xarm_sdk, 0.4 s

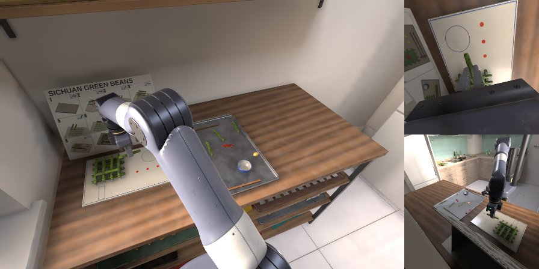R 583 252 88, -1 -2 -100, -99 -14 1, 10. Base. Camera 20 130 674, 68 -22 -70, -30 -95 0
arm.set_servo_cartesian([583.2, 252.2, 87.8, 179.3, -0.9, -81.7])
arm.set_gripper_position(78)
base.move(0.0, 0.0, 0.0)

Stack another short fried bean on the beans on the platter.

arm.set_servo_cartesian([584.8, 338.4, 80.0, 179.8, -0.7, -86.9])
arm.set_gripper_position(57)
base.move(0.1, 0.1, 0.0)
